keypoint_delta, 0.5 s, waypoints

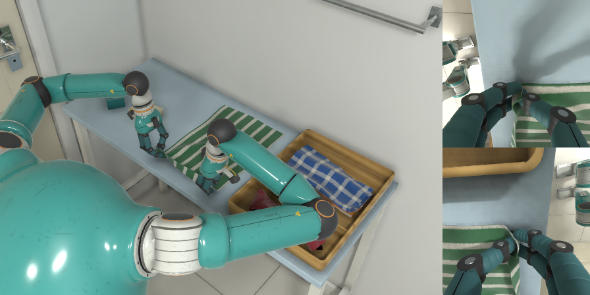R -24 940 852, -13 98 15, -66 3 -75, 0, tips 0 -6 146, 12 4 146, -12 3 147. L -185 941 993, 19 98 -12, 66 -3 75, 0, tips 0 6 146, 12 -1 145, -12 -3 147. Base. Camera 966, 1 68 73, 100 -1 0

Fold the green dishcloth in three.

R501501501511500512489500488t500488500i500512501m500513500 L500500500511499512490500488t500511500i500485502m500487500 B500500500
